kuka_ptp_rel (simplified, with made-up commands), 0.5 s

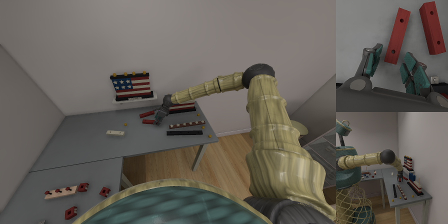R joints 102 35 53 102 -78 -35 -16, 755 -56 38, 11 40 -91, 96 -29 -1, 53. Torso joints 674. Base. Head -12 44. Camera 131 -17 727, 71 -15 -69, -20 -98 0

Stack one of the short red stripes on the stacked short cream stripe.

PTP_REL {A1 -0.28, A2 -0.27, A3 -0.31, A4 -0.29, A5 -0.08, A6 0.45, A7 -0.05}
SET_torso({t1 -1.7})
